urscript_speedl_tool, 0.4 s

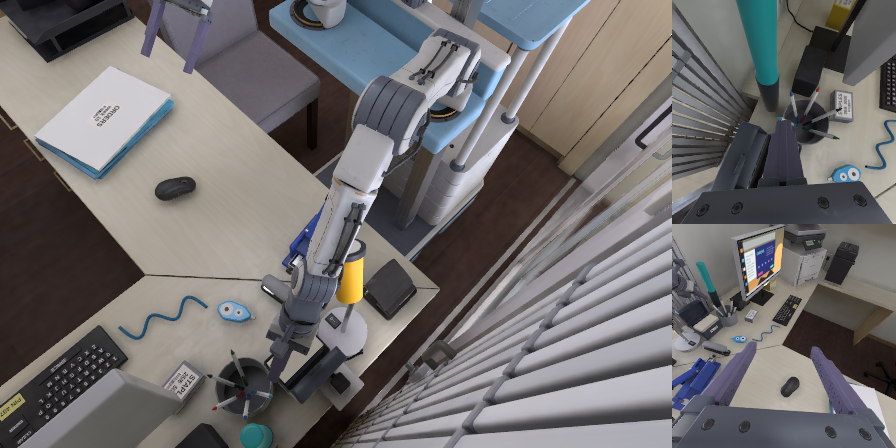R -290 636 667, -34 57 -74, -92 -5 38, 80. L -72 903 125, -30 81 -50, -92 -11 37, 0. Camera 1855, 5 89 45, 100 -5 0

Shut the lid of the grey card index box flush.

speedl(in_tool([0.000, 0.000, 0.000, 0.00, 0.00, 0.00]), a=5) # right
rq_move(0) # right
speedl(in_tool([0.042, -0.026, -0.005, 0.22, 0.29, -0.32]), a=5) # left
rq_move(253) # left
